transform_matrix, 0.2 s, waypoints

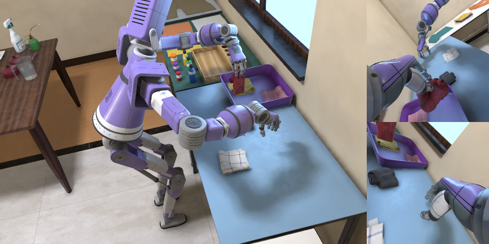R 506 -363 896, 3 1 -100, 87 50 3, 37, tips 15 21 124, 21 73 125, 4 73 125, -13 73 122. L 518 -21 991, 0 -18 -98, 2 98 -18, 2, tips 15 -33 125, 23 -51 126, 1 -50 127, -12 -46 121. Base. Camera -12 -1253 1876, 13 74 -66, 95 -28 -13
right matrix: -0.498 0.867 0.029 0.506 0.867 0.498 0.013 -0.363 -0.003 0.031 -1.000 0.896; gripper: 0.037; thumb: 0.015 0.021 0.124; index: 0.021 0.073 0.125; middle: 0.004 0.073 0.125; ring: -0.013 0.073 0.122
left matrix: -1.000 0.020 0.000 0.518 0.020 0.983 -0.181 -0.021 -0.004 -0.181 -0.983 0.991; gripper: 0.002; thumb: 0.015 -0.033 0.125; index: 0.023 -0.051 0.126; middle: 0.001 -0.050 0.127; ring: -0.012 -0.046 0.121
base: 0.000 0.000 0.000

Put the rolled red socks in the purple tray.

left matrix: -1.000 0.025 0.000 0.542 0.025 0.983 -0.180 -0.012 -0.005 -0.180 -0.984 0.987; gripper: 0.000; thumb: 0.018 -0.062 0.114; index: 0.019 -0.033 0.118; middle: 0.005 -0.039 0.121; ring: -0.013 -0.047 0.122
